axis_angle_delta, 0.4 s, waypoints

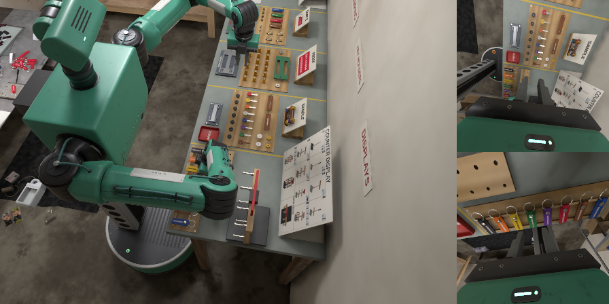R 335 47 116, -38 0 -92, 1 -100 0, 38. L 458 370 461, 0 1 -100, 100 0 0, 21. Base. Camera 556 -549 1299, -8 51 -85, 99 17 1

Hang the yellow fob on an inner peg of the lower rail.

right position: -0.4 0.7 0.1; rotation: -0.25 -0.97 -0.02 0.5
left position: -0.5 1.0 -0.1; rotation: -0.88 -0.47 0.05 0.6
base: -2.3 4.7 0.0
